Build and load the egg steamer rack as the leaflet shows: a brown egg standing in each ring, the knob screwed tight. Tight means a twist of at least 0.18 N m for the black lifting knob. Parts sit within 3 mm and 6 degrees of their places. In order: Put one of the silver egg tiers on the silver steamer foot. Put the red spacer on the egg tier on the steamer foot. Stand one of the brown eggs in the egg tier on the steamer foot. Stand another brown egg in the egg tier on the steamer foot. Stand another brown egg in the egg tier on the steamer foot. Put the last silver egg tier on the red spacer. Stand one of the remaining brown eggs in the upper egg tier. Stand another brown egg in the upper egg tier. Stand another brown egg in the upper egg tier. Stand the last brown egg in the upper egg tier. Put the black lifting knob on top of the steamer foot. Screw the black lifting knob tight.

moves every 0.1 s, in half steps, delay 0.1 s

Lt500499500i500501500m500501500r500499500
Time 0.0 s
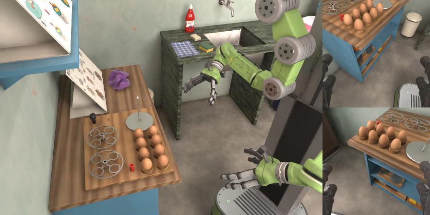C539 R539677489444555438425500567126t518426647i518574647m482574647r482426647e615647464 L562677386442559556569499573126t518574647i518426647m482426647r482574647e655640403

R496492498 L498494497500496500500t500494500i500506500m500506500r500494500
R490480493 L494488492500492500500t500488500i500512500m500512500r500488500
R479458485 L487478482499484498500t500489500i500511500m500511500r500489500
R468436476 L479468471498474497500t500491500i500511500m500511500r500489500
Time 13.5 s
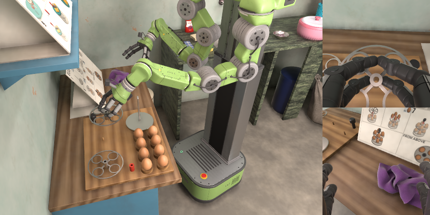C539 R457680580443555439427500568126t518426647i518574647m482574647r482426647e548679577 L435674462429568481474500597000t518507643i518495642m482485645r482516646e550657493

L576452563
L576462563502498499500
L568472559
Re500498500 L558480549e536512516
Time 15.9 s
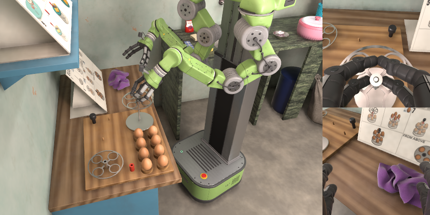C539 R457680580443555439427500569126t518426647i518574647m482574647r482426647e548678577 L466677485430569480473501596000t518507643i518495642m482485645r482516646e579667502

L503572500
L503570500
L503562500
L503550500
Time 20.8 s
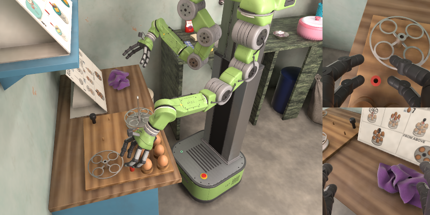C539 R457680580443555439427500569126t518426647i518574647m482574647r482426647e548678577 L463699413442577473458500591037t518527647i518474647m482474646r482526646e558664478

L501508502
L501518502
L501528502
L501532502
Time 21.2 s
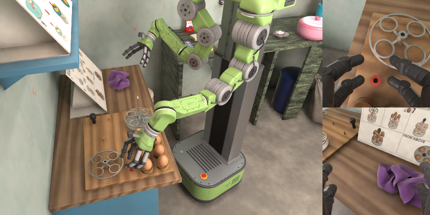C539 R457680580443555439427500569126t518426647i518574647m482574647r482426647e548678577 L463702413442577473458500591037t518527647i518474647m482474646r482526646e559664478

L501528502
L501518502
L501506502
hold
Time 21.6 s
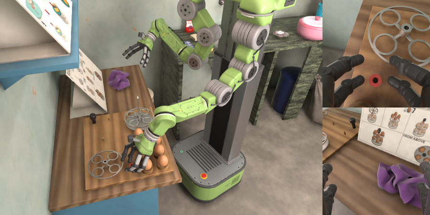C539 R457680580443555439427500569126t518426647i518574647m482574647r482426647e548678577 L463707413442577473458500591037t518527647i518474647m482474646r482526646e559666479

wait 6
Lt500494500i500506500m500505500r500495500
Lt500489500i500511500m500510500r500489500
Lt500488500i500512500m500511500r500488500
L503500500t500498500i500502500m500502500r500498500
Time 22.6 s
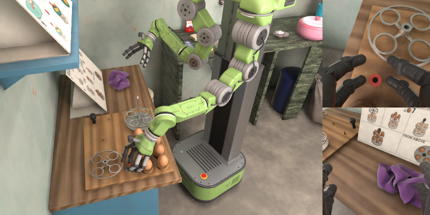C539 R457680580443555439427500569126t518426647i518574647m482574647r482426647e548678577 L463707413442577473458500591026t518521647i518479647m482478646r482522646e559666479

Lt500495498i500508497m500507498r500493498
Lt500491496i500513495m500513495r500487495
Lt500486495i500520492m500520492r500480492
Li500514494
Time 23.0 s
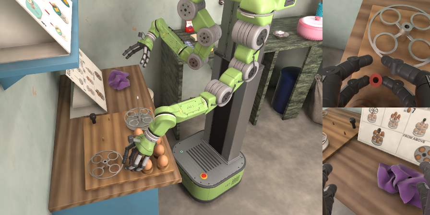C539 R457680580443555439427500569126t518426647i518574647m482574647r482426647e548678577 L463707413442577473458500591006t518512645i518490644m482484646r482515646e559666479

Li500508496
L501496502
L500484503
L502472509
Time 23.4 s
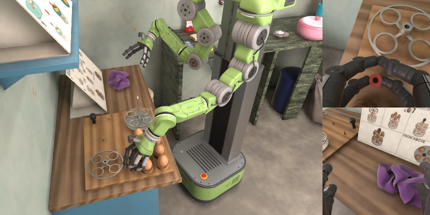C539 R457680580443555439427500569126t518426647i518574647m482574647r482426647e548678577 L463707413442577473458500591000t518507644i518496642m482485646r482514646e559666479

Re500498500 L503454530500502500500e505500511
L504440552500504500500
L504432566500506500500
L503432572500506500500
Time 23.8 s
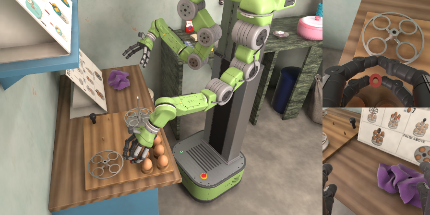C539 R457680580443555439427500569126t518426647i518574647m482574647r482426647e548678576 L463698419441577474459500591000t518507644i518496642m482485646r482514646e560666481

L502432578500506500500
L502436580502506499500
L503440582502506499500
L504442584502506499500
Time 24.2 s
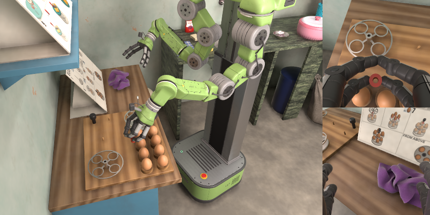C539 R457680580443555439427500569126t518426647i518574647m482574647r482426647e548678576 L464682438440576476464500593000t518507644i518496642m482485646r482514646e564662489

L504446586502506499500
L504452589501508502500
L503456592501508502500
L504460594502506499500
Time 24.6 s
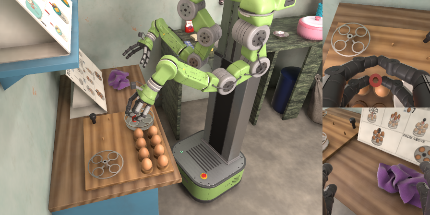C539 R457680580443555439427500569126t518426647i518574647m482574647r482426647e548678576 L465673454439576479467500595000t518507644i518496642m482485646r482514646e566660494

L504466594502506499500
L504470594502508499500
L505478581502508499500
L504484566
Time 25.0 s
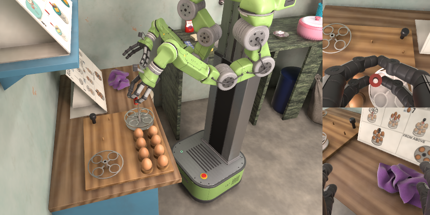C539 R457680580443555439427500569126t518426647i518574647m482574647r482426647e548678577 L465664476438577482472500596000t518507644i518496642m482485646r482514646e569657500

L503490545500504500500
L503494528
L502498513
hold
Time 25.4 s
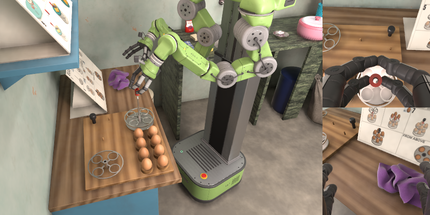C539 R457680580443555439427500569126t518426647i518574647m482574647r482426647e548678577 L466663485438576483474501597000t518507644i518496642m482485646r482514646e569657501

hold
L501506502
L501514504e502512499
Re498502501 L502518503e500520500
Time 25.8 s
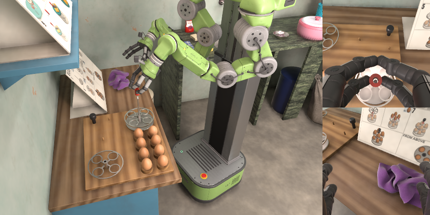C539 R457680580443555439427500569126t518426647i518574647m482574647r482426647e548678576 L466664485438577484475500597000t518507644i518496642m482485646r482514646e569657501

L503520500
L503526500
L503538500
L500556500
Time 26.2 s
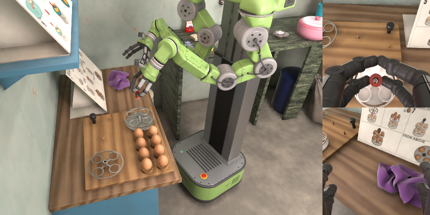C539 R457680580443555439427500569126t518426647i518574647m482574647r482426647e548679577 L466671486438577483475500597000t518507644i518496642m482485646r482514646e571662501

L501566502
L501572502501500502500
L501570502
L501560502
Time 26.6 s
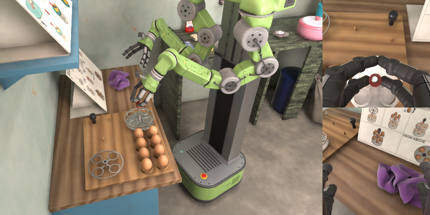C539 R457680580443555439427500569126t518426647i518574647m482574647r482426647e548679577 L466684486438577484475500597000t518507644i518496642m482484646r482514645e574666502

L501548502
L501534502
L501522502t500495498r500484493
Lt500501499i500501499m500512495r500490495
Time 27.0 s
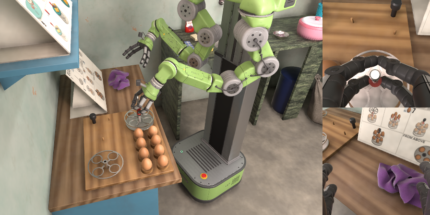C539 R457680580443555439427500569126t518426647i518574647m482574647r482426647e548679577 L466693486438577484475500597000t518507644i518496642m482484646r482513645e577669502

L501502502t500511502i500488503m500499499r500503500
Lt500518503i500479504m500491501r500512501
Li500480504m500490501r500513502
Lm500491501
